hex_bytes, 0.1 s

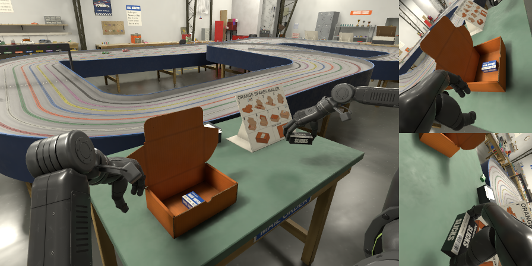R 403 407 859, 3 96 28, -99 0 11, 79, tips 15 -1 125, 24 93 125, 7 93 126, -10 42 56, -22 42 52. L -153 364 435, 4 99 13, -29 13 -95, 36, tips 15 -21 125, 24 -72 126, 7 -72 125, -10 -40 66, -22 -39 60. Base. Camera 534, 0 42 91, 100 -1 0

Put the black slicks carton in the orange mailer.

8B88DB7C283981A87B53B8008008008008008008008008008008008008008008008008008008008008009F3800800800800800800800800800800800800800800800800800800
